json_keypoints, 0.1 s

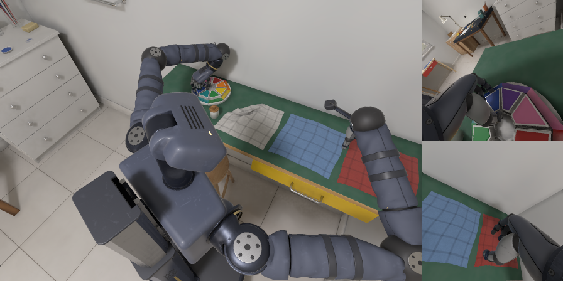R 576 -221 997, 0 0 -100, 100 0 0, 25, tips 15 19 125, 15 75 126, 7 44 74, -10 40 66, -21 39 60. L 488 463 864, -2 1 -100, 89 -45 -2, 32, tips 15 -14 124, 15 -76 126, 7 -45 63, -10 -43 56, -22 -42 51. Base. Camera -58 -277 1643, 37 47 -80, 74 -67 -5
{"right": {"points": [576.7, -220.0, 1117.3, 553.6, -220.6, 997.4, 598.9, -220.4, 997.2], "thumb": [14.8, 18.9, 124.6], "index": [15.1, 74.8, 125.8], "middle": [6.6, 43.6, 73.7], "ring": [-9.8, 40.3, 65.9], "little": [-21.4, 39.3, 59.6]}, "left": {"points": [490.5, 461.0, 983.9, 511.3, 451.1, 863.3, 465.1, 474.3, 864.5], "thumb": [14.9, -14.0, 124.2], "index": [15.3, -76.3, 125.8], "middle": [6.5, -45.2, 63.1], "ring": [-9.9, -43.1, 55.7], "little": [-22.1, -42.2, 50.6]}, "base": [0.0, 0.0, 0.000]}

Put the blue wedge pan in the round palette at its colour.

{"right": {"points": [576.6, -220.1, 1117.3, 553.5, -220.7, 997.4, 599.0, -220.5, 997.2], "thumb": [14.7, 19.0, 124.6], "index": [15.1, 74.7, 125.8], "middle": [6.6, 43.6, 73.1], "ring": [-9.9, 40.4, 65.6], "little": [-21.2, 39.3, 59.7]}, "left": {"points": [490.4, 461.0, 984.1, 514.3, 449.6, 863.4, 461.9, 475.9, 864.8], "thumb": [14.9, -9.0, 124.2], "index": [15.3, -83.3, 125.8], "middle": [6.5, -44.2, 66.1], "ring": [-9.9, -42.1, 57.7], "little": [-22.1, -41.2, 51.6]}, "base": [-0.1, 0.0, 0.000]}
